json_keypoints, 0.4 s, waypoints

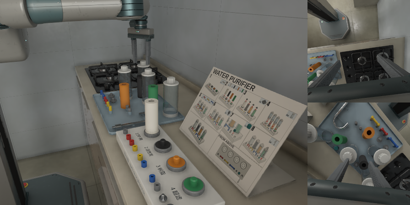R 641 -21 225, -1 0 -100, -60 80 0, 68. L 381 416 451, 0 0 -100, 0 100 0, 128. Base. Camera 239 -1180 532, 34 85 -40, 93 -38 -1
{"right": {"points": [641.2, -20.4, 344.7, 666.6, -56.0, 224.7, 614.4, 14.5, 224.8]}, "left": {"points": [381.3, 415.9, 571.5, 381.0, 490.0, 451.5, 381.2, 342.0, 451.4]}, "base": [0.0, 0.0, 0.000]}

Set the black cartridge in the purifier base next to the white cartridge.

{"right": {"points": [654.1, 31.4, 287.7, 682.0, -2.1, 167.6, 626.2, 65.6, 167.8]}, "left": {"points": [381.3, 415.5, 571.5, 381.1, 489.6, 451.5, 381.3, 341.6, 451.4]}, "base": [0.1, 0.1, 0.000]}
